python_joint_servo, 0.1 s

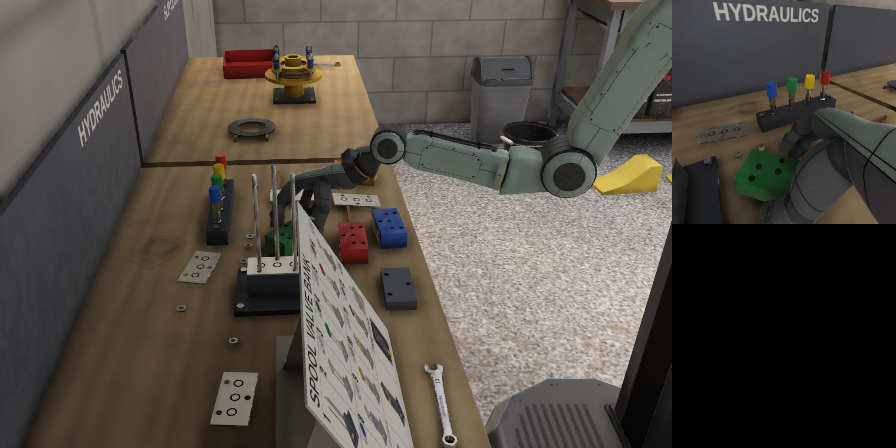R joints 10 15 85 7 -51 40, 743 -53 46, 37 43 -82, 76 -65 0, 72, tips 19 10 149, 31 101 150, 8 102 150, -13 49 79. Torso joints 673. Base. Camera 654 1113 733, 0 -87 -50, -100 -1 1
arm.servo_j([0.179, 0.256, 1.480, 0.121, -0.886, 0.696])
arm.gripper.move(0.072)
arm.move_thumb(0.019, 0.010, 0.149)
arm.move_index(0.031, 0.101, 0.150)
arm.move_middle(0.008, 0.102, 0.150)
arm.move_ring(-0.013, 0.049, 0.079)
torso.move(0.673)
base.move(0.000, 0.000, 0.000)

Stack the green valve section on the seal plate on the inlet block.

arm.servo_j([0.180, 0.256, 1.476, 0.128, -0.884, 0.694])
arm.move_thumb(0.019, 0.010, 0.148)
arm.move_middle(0.008, 0.101, 0.150)
arm.move_ring(-0.013, 0.049, 0.080)
